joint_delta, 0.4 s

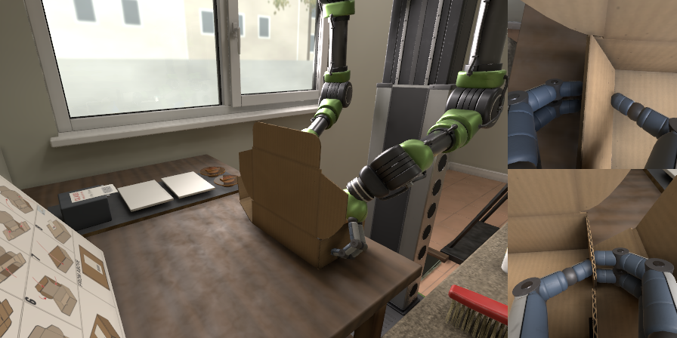R joints -19 -17 86 73 -23 25, 492 -83 42, 86 -3 -51, 0 -100 6, 0, tips 0 -6 129, 12 8 130, -12 8 129. L joints -2 -11 91 43 -55 61, 498 160 22, 55 9 -83, 2 -100 -10, 29, tips 0 29 128, 12 -17 129, -12 -19 130. Torso joints 746. Base. Camera 926 486 410, -54 -77 -34, -82 58 -2

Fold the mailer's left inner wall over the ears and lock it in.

R498500496516504481500t500513491i500482484m500489495 L492495493471530491497t500497500i500500500m500501500 B500500500
